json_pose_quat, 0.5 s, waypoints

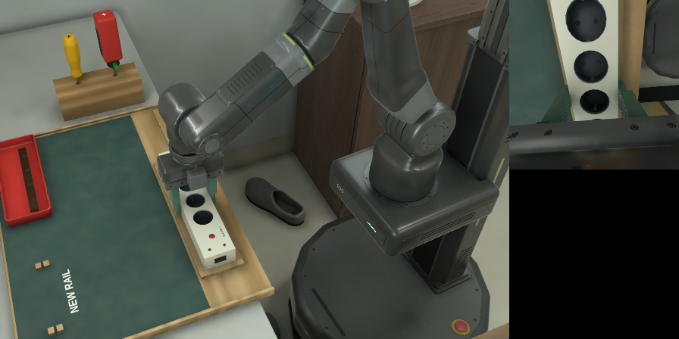R 540 -43 44, 0 0 -100, -100 7 0, 58. Camera 789 701 910, -32 -63 -71, -89 45 0
{"arm": {"position": [0.540, -0.043, 0.044], "rotation": [0.000, -0.680, 0.733, 0.000], "gripper": 0.058}}

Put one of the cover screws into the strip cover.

{"arm": {"position": [0.541, -0.043, 0.050], "rotation": [0.001, -0.680, 0.733, -0.001], "gripper": 0.080}}
